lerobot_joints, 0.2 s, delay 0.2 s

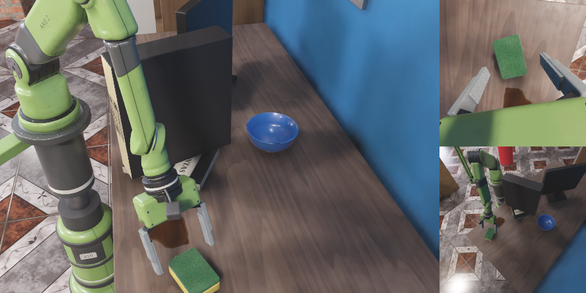R joints 6 44 126 31 -17 -6, 412 -68 72, 38 -15 -91, -38 -92 0, 104. Camera 733 -436 740, -42 64 -64, 84 54 0
{"j1.pos": 5.7, "j2.pos": 44.1, "j3.pos": 125.8, "j4.pos": 30.9, "j5.pos": -17.2, "j6.pos": -6.1, "grip.pos": 100}

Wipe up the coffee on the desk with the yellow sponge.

{"j1.pos": 5.6, "j2.pos": 46.1, "j3.pos": 124.8, "j4.pos": 28.1, "j5.pos": -18.5, "j6.pos": -2.9, "grip.pos": 100}
